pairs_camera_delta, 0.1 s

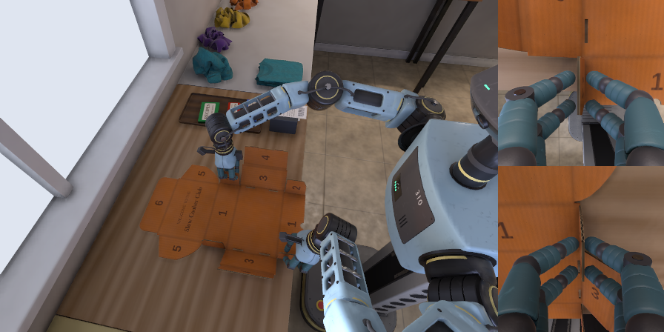R -62 26 929, 10 59 80, 17 -80 57, 4, tips 19 -10 131, 19 11 131, -19 11 131, -19 -11 131. L 127 257 775, -30 50 81, 18 -81 56, 11, tips 19 13 131, 19 -14 131, -19 -14 131, -19 13 131. Base. Camera 846, -1 -57 -82

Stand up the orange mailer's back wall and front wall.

R: position x=+0 y=+2 z=-2 grip=-4 thumb thumb_x=+0 thumb_y=+5 thumb_z=+0 index index_x=+0 index_y=-5 index_z=+0 middle middle_x=+0 middle_y=-5 middle_z=+0 ring ring_x=+0 ring_y=+5 ring_z=+0 | L: position x=+0 y=+0 z=+0 grip=-7 thumb thumb_x=+0 thumb_y=-4 thumb_z=+0 index index_x=+0 index_y=+4 index_z=+0 middle middle_x=+0 middle_y=+4 middle_z=+0 ring ring_x=+0 ring_y=-4 ring_z=+0 | base forward=+0 left=+0 turn_left=+0.0
